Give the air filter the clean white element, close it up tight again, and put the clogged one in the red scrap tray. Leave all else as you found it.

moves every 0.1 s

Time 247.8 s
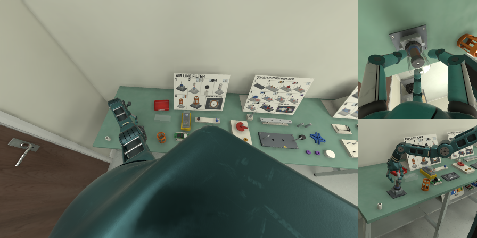C561 R411692344518597482567474430054t500465652i531518653m470517653e449619289

hold
hold
R500500500500499500500t500505500i495497500m505497500
hold
R500500500500499500500t500505500i495497500
R500500499500498500500t500505500i495497500m505497500
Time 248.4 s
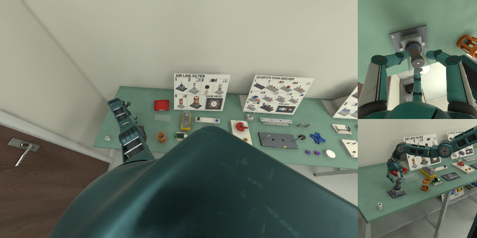C561 R411692344518597482568474432045t500469653i526515653m473515653e449619289

R500500499500497500500t500501500i498499499m502499499
R500500499500494500500t500506497i491495496m509495496
R500500498500475500500t500512495i484491492m516491493
R500500498499455500500t500516494i480488491m520489491
R500500498499444500500
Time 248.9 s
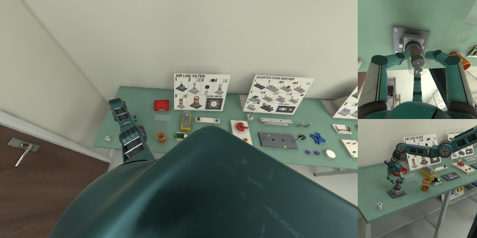C561 R411692344525597492591474469041t500471652i525514652m475514652e450619289

R500499498500442500500i481489491
R501499498500442500500
R501499498500442500500
R501499498500442500500
R502499499500442500500
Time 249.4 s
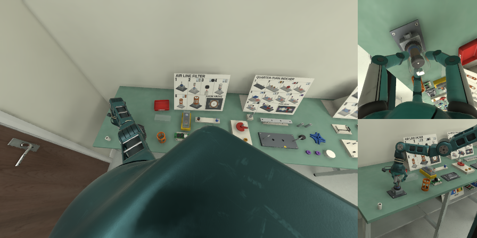C561 R411692343519597518571474565041t500471652i525514652m475514652e449617291

R502499499500442499500
R502499499500443499500
R502499500500443499500
R502499500500442499500
R502499501500442500500
